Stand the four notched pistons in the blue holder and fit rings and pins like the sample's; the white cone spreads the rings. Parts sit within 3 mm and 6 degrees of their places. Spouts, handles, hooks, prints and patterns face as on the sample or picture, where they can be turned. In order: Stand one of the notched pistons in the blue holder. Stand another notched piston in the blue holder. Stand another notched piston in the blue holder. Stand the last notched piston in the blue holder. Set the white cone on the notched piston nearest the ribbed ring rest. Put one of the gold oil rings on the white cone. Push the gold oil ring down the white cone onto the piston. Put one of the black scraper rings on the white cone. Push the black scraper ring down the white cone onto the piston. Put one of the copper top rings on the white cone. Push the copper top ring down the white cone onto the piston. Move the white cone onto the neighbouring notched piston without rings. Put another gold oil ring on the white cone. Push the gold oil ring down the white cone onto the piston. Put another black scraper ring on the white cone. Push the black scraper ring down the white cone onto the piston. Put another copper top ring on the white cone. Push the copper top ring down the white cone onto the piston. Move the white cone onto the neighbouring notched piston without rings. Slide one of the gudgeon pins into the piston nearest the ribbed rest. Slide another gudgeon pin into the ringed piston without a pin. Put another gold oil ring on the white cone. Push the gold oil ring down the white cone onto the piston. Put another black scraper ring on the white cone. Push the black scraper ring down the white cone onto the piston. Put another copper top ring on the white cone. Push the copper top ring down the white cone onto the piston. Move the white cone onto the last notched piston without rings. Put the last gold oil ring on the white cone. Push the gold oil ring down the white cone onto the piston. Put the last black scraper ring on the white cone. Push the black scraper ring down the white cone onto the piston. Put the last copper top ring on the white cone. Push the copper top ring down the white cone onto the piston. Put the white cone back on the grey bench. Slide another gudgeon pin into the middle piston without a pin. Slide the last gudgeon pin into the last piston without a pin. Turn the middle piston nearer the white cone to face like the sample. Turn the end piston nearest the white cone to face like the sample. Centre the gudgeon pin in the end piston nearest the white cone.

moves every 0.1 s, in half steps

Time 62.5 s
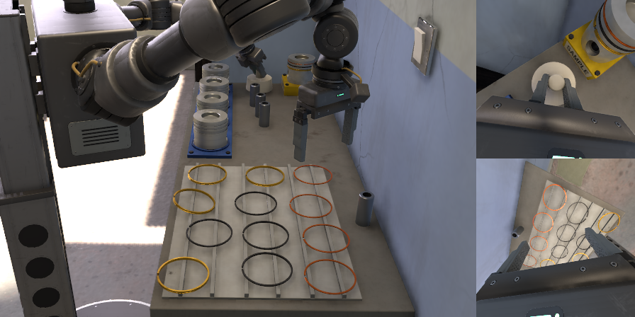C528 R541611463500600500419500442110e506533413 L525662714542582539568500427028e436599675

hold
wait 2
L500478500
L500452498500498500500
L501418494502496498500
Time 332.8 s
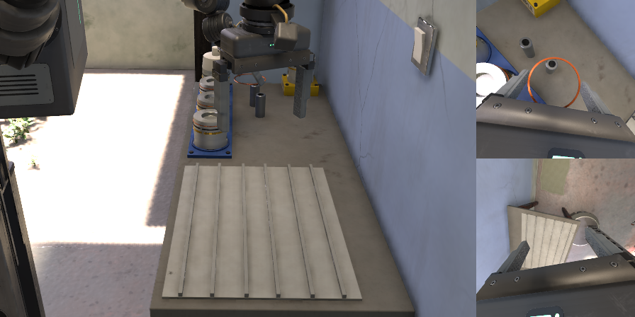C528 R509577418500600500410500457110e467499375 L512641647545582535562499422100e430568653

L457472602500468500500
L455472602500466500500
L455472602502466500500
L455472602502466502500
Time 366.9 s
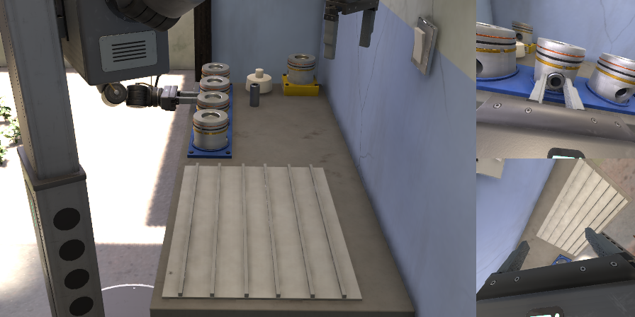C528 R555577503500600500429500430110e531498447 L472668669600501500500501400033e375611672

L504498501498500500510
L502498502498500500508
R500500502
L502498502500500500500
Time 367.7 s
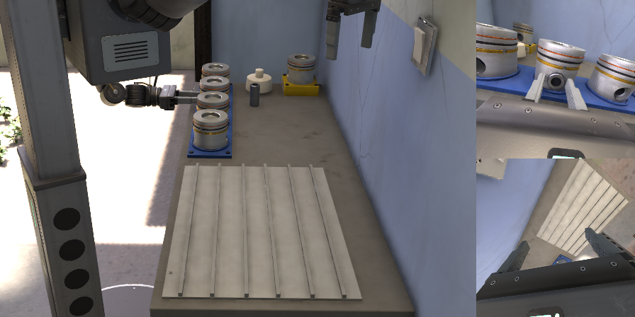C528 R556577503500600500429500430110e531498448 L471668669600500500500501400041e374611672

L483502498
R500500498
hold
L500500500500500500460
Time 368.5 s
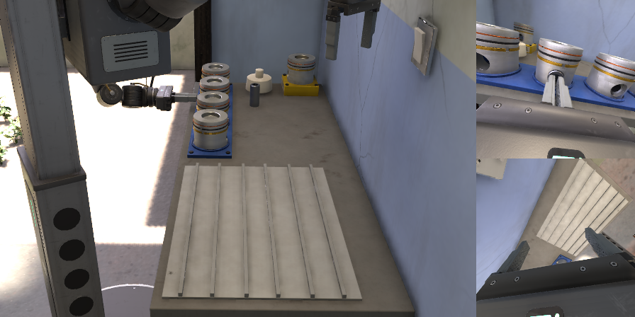C528 R556577503500600500429500430110e531498448 L468668669600500500500500400005e373611672

hold
L502500500
L508500500
L515500501
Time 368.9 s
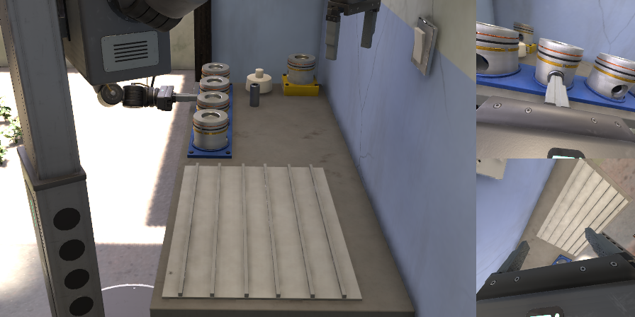C528 R556577503500600500429500430110e531498448 L469668669600500500500500400000e373611672

L520500500
L522500499
L529500500
L537500500
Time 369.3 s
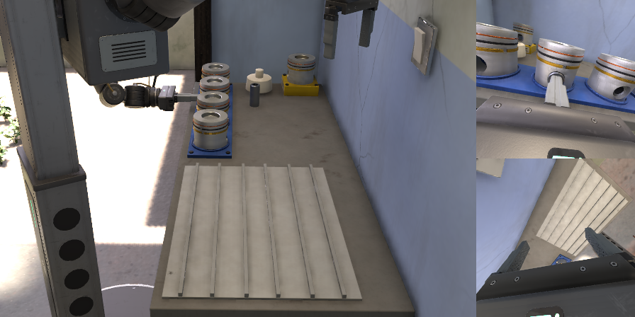C528 R555576503501600500429500430110e531498448 L471668669600500500500501400000e374612671

R508504498 L547500498
L551500499498500500500
L547500498
hold
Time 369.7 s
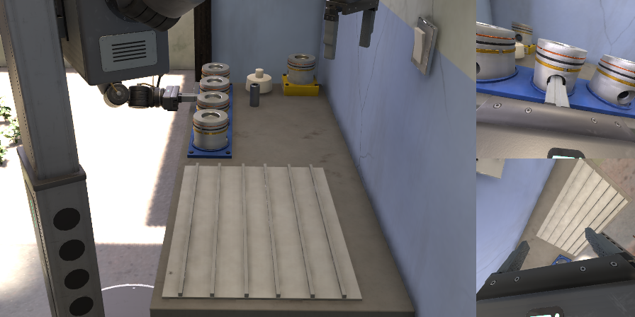C528 R555577503500600500429500430110e531498448 L474668669600499500500500400000e376612671

hold
L526500498
L524500499
L506500499e506496507
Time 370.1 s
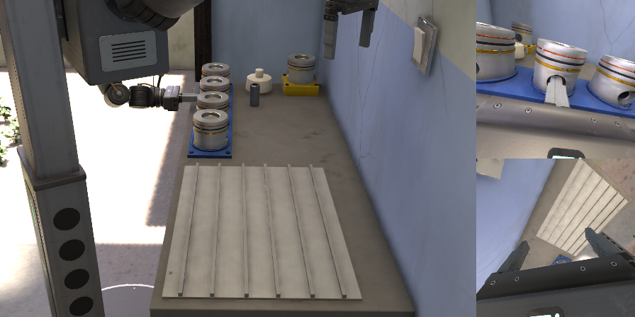C528 R555577503500600500429500430110e531498447 L474668669600499500500500400000e377612671

R509504502 L485494499
L469466501
L461432500
R494496501 L470402502502500500500
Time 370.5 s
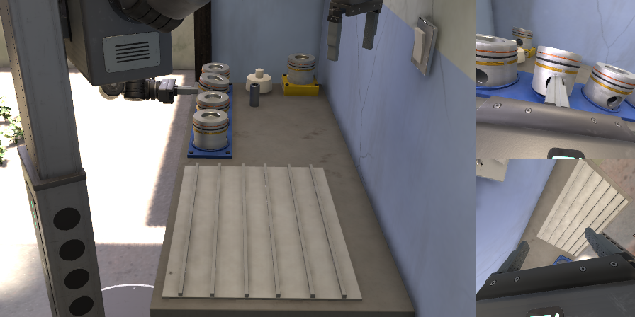C528 R557577503500600500429500430110e530499447 L470659669600501500500500400000e373606676

L486392501500500502500
R500500500 L517406502501500514500
R504504499 L542434503502502526540
R506504499 L554464505503504534540
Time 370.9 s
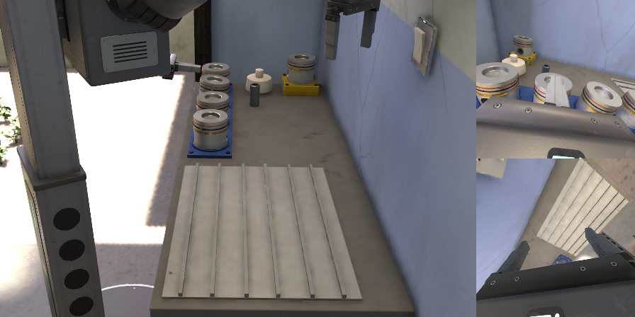C528 R556577503500600500429500430110e531498448 L474641670599514500500501400000e367587686

R502502498 L552488505504506538540
L546500504504506538540
L542504505504504538538
L542506505504504538500
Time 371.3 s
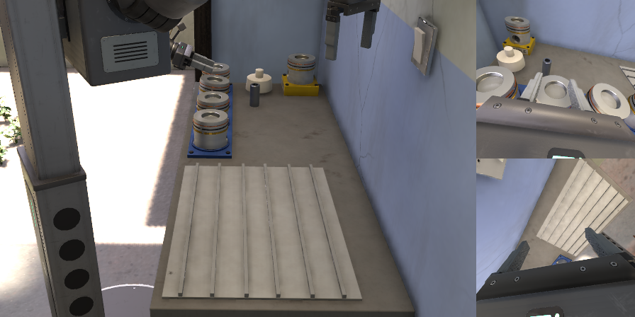C528 R556577503500600500429500430110e531499448 L484641671591540497496503400058e371578691

L542508505505504540500
R502500500 L542508505503504540500
L540506506503504540500
L538506506505504540500
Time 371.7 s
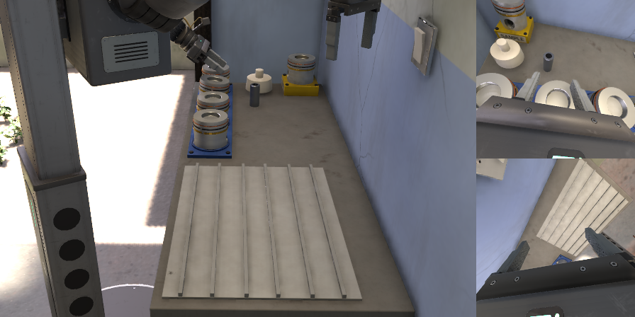C528 R556577503500600500429500430110e531499448 L493643672576564496492503400060e381575694

L536506506505504540500
L538508506505504540500e603488510
L538506506505504540500e614480506
L536506504505504540500
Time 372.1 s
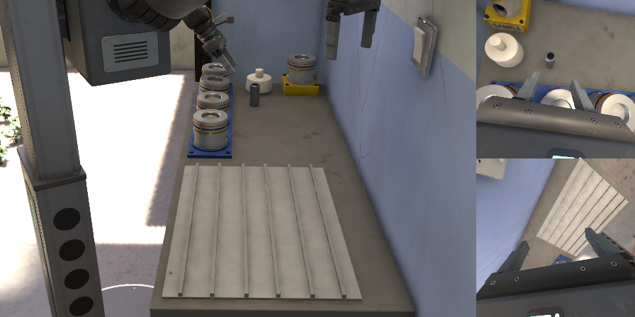C528 R556577503500600500429500430110e531498448 L500644673559581496489503401060e402573697

L536504504505502540500
L536504504505502540500
L538504506505504540500
L538504506505504540500
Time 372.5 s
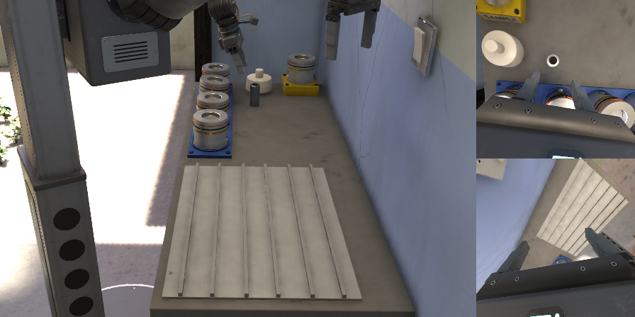C528 R556577503500600500429500430110e531498448 L508645675534594498486503401060e427568693

L540504506505504540500e632464449
L538510504505504540500e633458436
L536516504504504536500e629466425
L526524505503502524500e591484437
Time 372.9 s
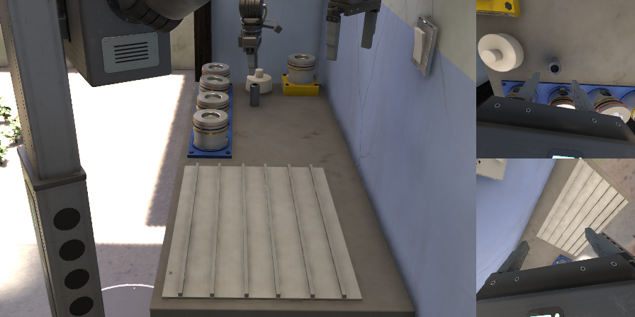C528 R556577503500600500429500430110e530499448 L517647676503600499483500402060e455561681

L513528503503500512500e553496460
L503522503
L498508502
hold
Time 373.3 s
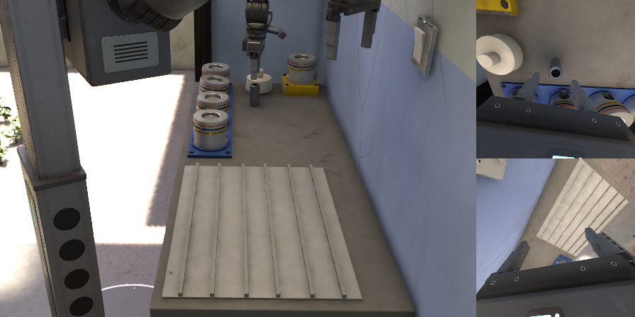C528 R556577503500600500429500430110e530499448 L518651677500600500483500401060e461560675

hold
hold
hold
L500500500
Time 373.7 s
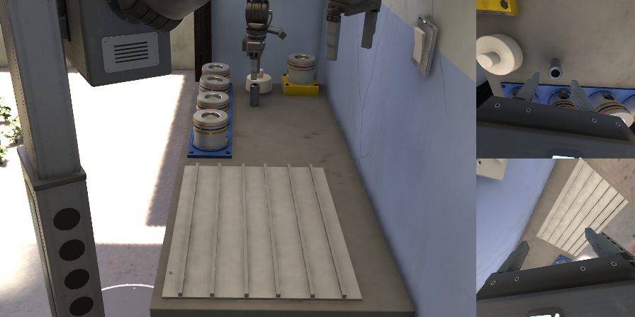C528 R556577503500600500429500430110e530499448 L518651677500600500483500401060e461561676

L500502500
hold
hold
hold
L500516500500500500492e509502496
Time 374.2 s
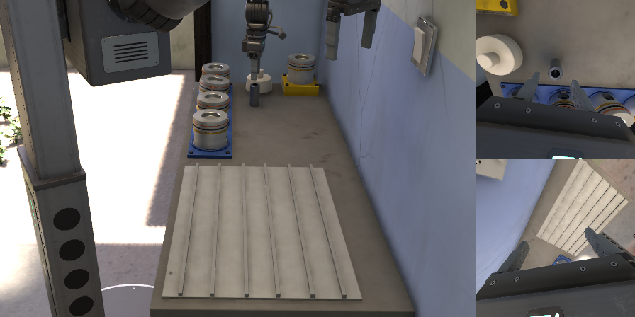C528 R556577503500600500429500430110e530499448 L518651677500600500483500401060e461561675

L500534500e512508491
L500544500
L500546500
L500542500
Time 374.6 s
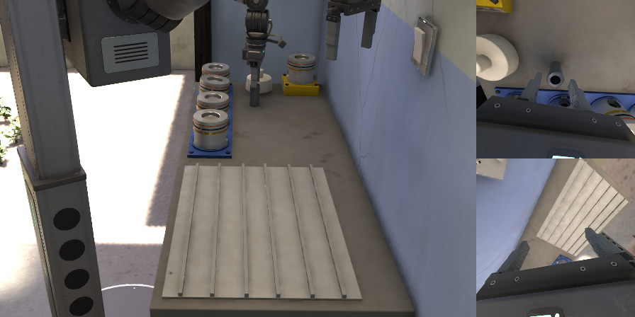C528 R556577503500600500429500430110e530499448 L518659677500600500483500401052e463564673

L500534500
L500518500
hold
L500500500
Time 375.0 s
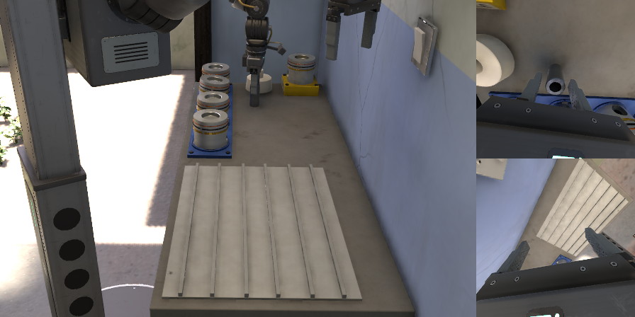C528 R556577503500600500429500430110e530499448 L518664677500600500483500401052e464567672

L498500500500502500466
hold
L500498500500500500500
hold
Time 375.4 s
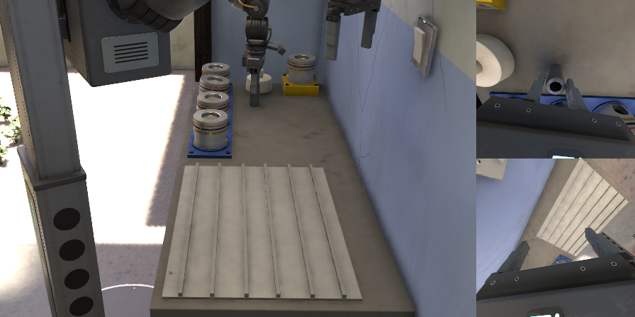C528 R556577503500600500429500430110e530499448 L518664677500600500482500402033e464567672

hold
L500500500
hold
hold
L500478500
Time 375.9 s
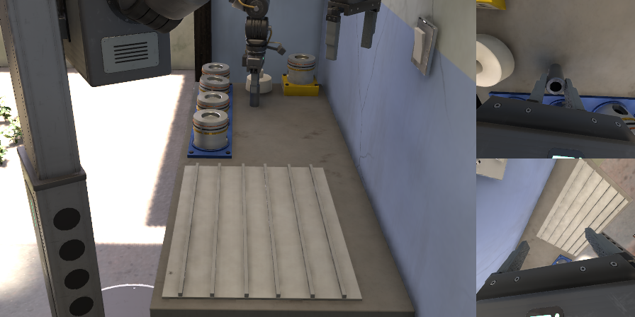C528 R556577503500600500429500430110e530499448 L518664677500600500482500402033e464567672

L500454500500500498500
L502422502499500496500
L500400498498498492500
L496388501497498488500e460424543
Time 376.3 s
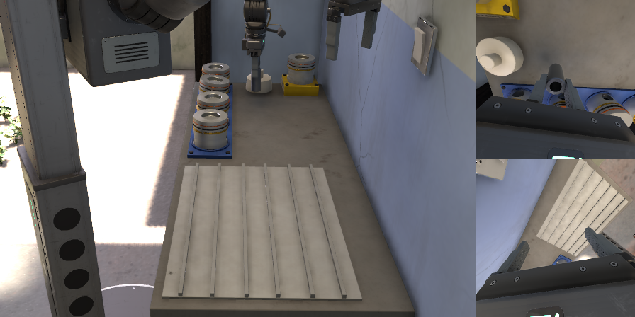C528 R556577503500600500429500430110e530499448 L519650677503600500483500401033e460558677

L487392505497498484500e443422549
L466412514497498476500
L447440520495498468500
L432472525494496462500
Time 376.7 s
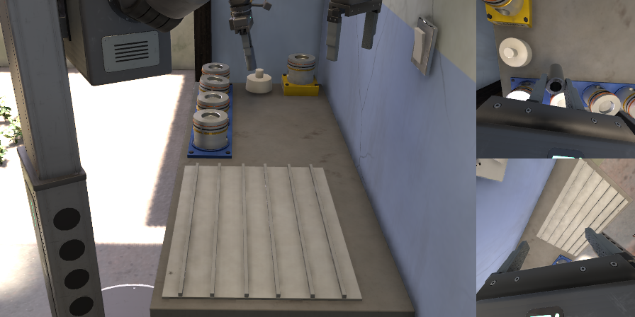C528 R556577503500600500429500430110e531498448 L511630679524597498485501401033e441547690

L426492528493496460500
L426504526496498462500
L430506526496498462500
L430506526496496462500
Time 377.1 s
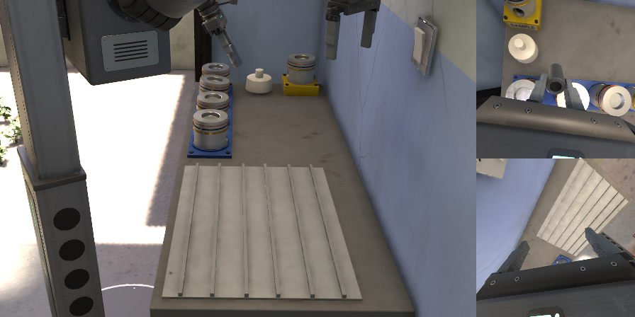C528 R556577503500600500429500430110e531498448 L495631685550586496488502401033e407553699

L430504526496496462500
L428504526496496462500
L428506526496496462500
L428506526495498460500
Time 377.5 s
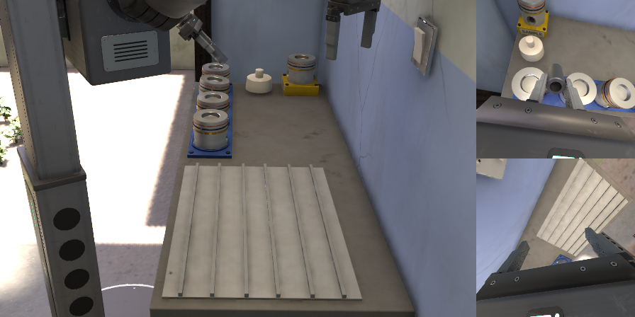C528 R556577503500600500429500430110e531498447 L480633690572569496491503400033e377557696

L428504528495498460500
L426504528496496462500
L428504526496496462500
L426504528498496462500
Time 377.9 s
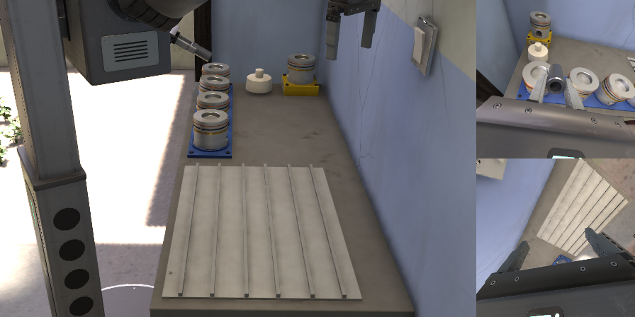C528 R556577503500600500429500430110e531498447 L465634696588546496494502400033e360556691

L427504530498496462500
L429510530495496460500
L435520529496496462500
L445540528498496464500
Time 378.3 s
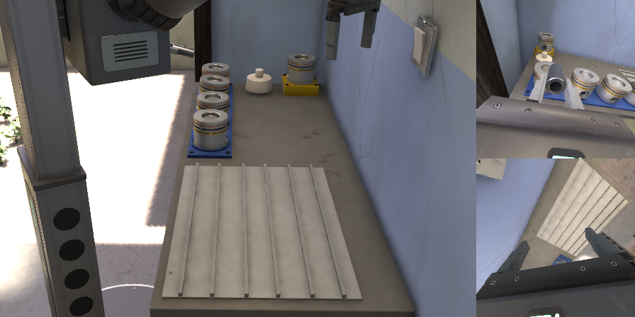C528 R556577503500600500429500430110e531498447 L451636701597524497497501400033e361562690

L460560525498496464500
L488580513498498470500
L515592503497498478500e546672441
L533592501499498484500e533660419
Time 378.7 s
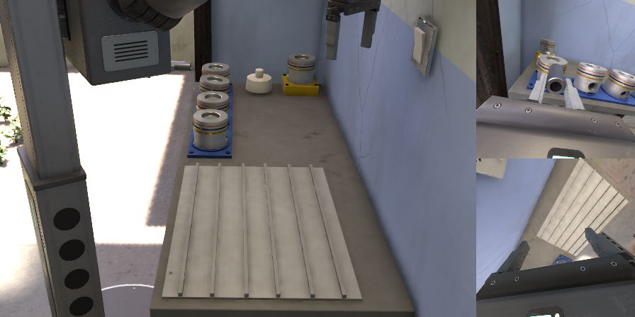C528 R556577503500600500429500430110e531498447 L448655704600502497497500400033e373593684

L535586501500496490500e536650404
L531568501e543626407
L521550504499494496500e544592419
L511530504
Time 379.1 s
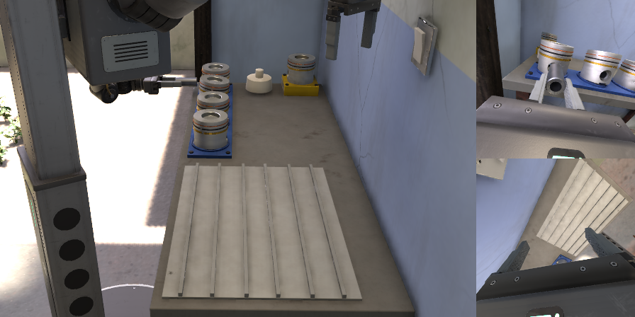C528 R556577503500600500429500430110e531498448 L453668705600498499499501400033e381619666

hold
hold
hold
L502498500
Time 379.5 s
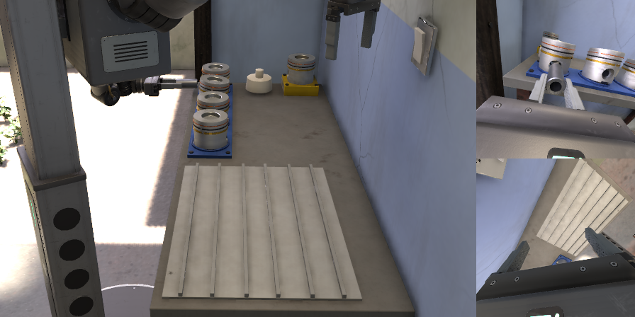C528 R556577503500600500429500430110e531499448 L453669705600498500500501400033e382622663

hold
L502496500
L504494501500500502500e491484516
L505494503e487472525
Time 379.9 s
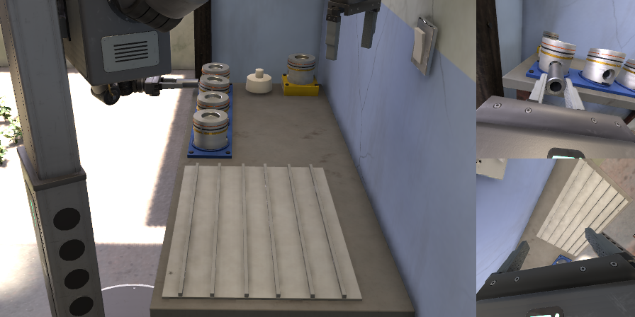C528 R556577503500600500429500430110e531498448 L454668705600499500500500400033e382620665

L509496502500500502500e493478522
L516498499e501488514
L520496500e504490509
L520496500
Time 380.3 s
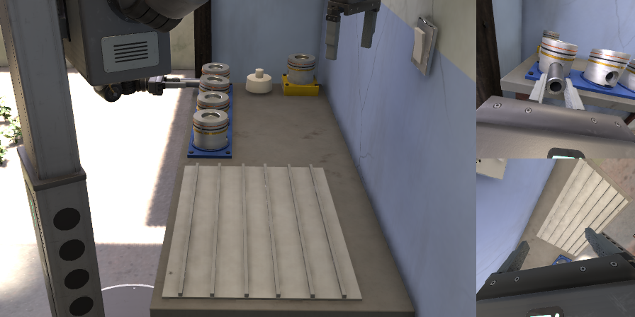C528 R556577503500600500429500430110e530499448 L457668705600500500500501400033e381617668

L520498498
L522498497
L524498499e504490507
L531498499e504492509
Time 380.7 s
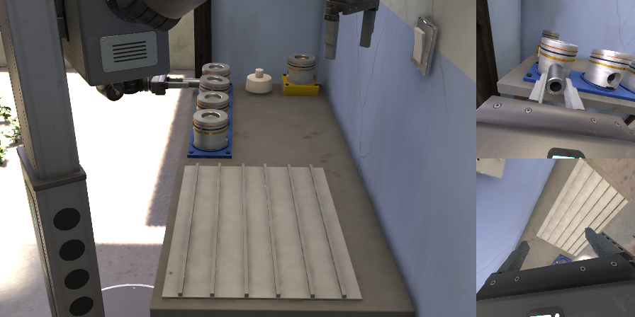C528 R555577503500600500429500430110e531499448 L459668705600501500500501400033e381616669

L539498500e511496506
R508504498 L545498500e517498504
L533500501
L523500501500500500500
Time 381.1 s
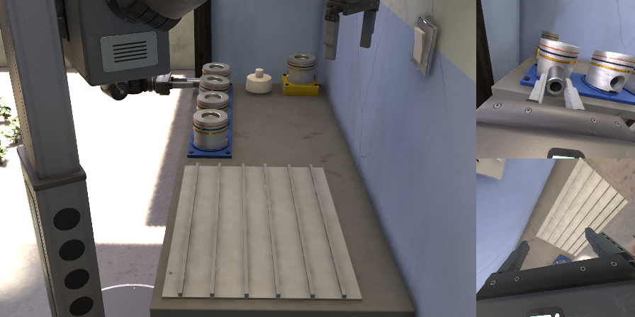C528 R556577503500600500429500430110e531499447 L463668705600500500500501400033e382616670

hold
hold
R507502503 L527500500
L533500501
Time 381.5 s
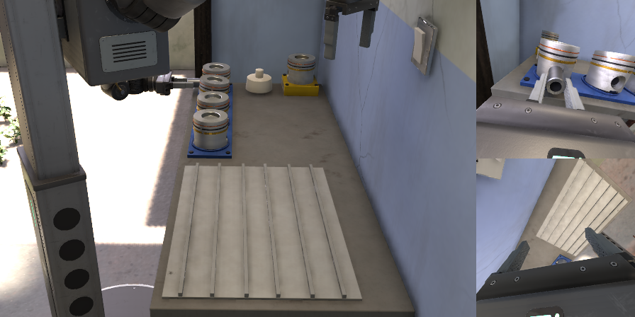C528 R555577503500600500429500430110e530499447 L464668705600500500500501400033e383616670

R507504503 L539500502
L541500501
L541498501
L541498499
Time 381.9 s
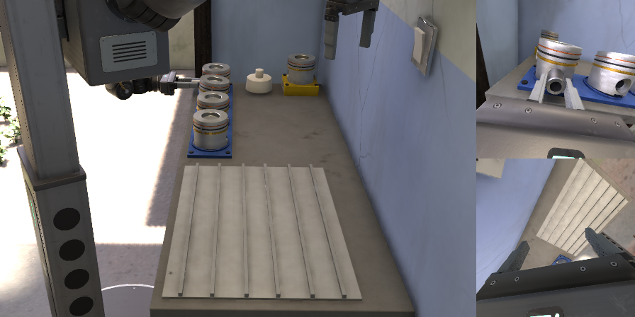C528 R555577503500600500429500430110e531499448 L467668705600500499499501400033e385616670

L541498499
L541498499
hold
hold
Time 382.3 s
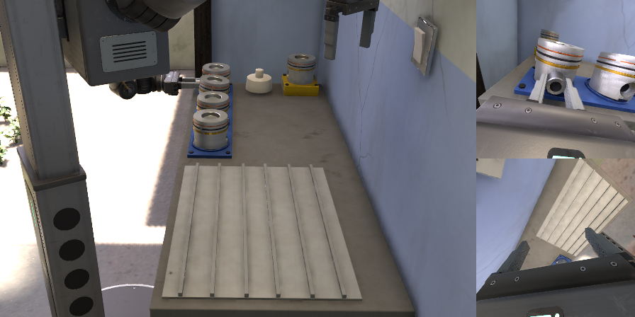C528 R555577503500600500429500430110e531499448 L471668705600500499499501400033e387616671

hold
hold
L523500501
L525500501
L525498501
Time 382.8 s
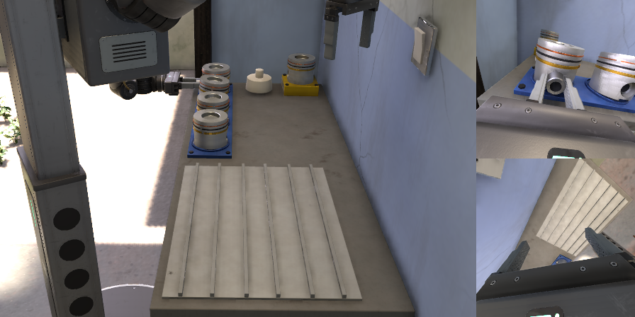C528 R555577503500600500429500430110e531499448 L471668705600500499499501400033e388616671

R506502501
hold
hold
L513498501
L506500501500498500510
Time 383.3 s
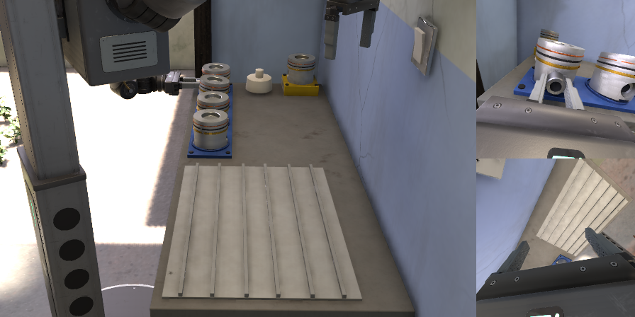C528 R556577503500600500429500430110e531499448 L472668705600500499499501400033e388616671

L504500501500498500507
hold
L500500500
R498498502 L496500501
